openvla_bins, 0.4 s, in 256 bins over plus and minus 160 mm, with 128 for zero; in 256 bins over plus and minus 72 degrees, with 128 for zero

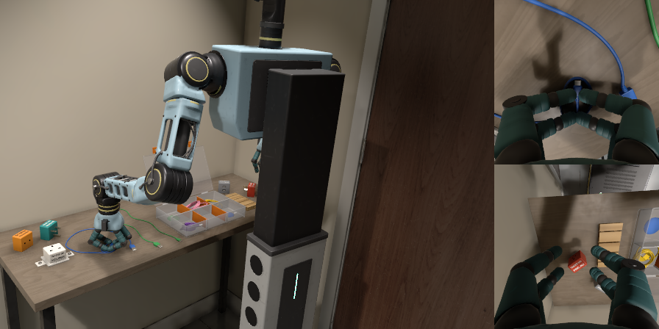R 73 21 1702, -8 94 32, -74 16 -65, 40, tips 19 -28 131, 19 28 131, -19 28 131, -19 -28 131. L -424 266 1306, -8 94 33, 100 8 2, 1, tips 19 10 107, 19 -8 107, -19 -6 111, -19 5 111. Base. Camera 1465, 8 -94 -33

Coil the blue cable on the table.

128 128 128 128 128 128 91 128 128 128 128 128 128 128 128 128 128 128 128 126 128 127 135 48 101 1 128 128 128 128 128 128 128 128 128 128 128 128 128 128 128
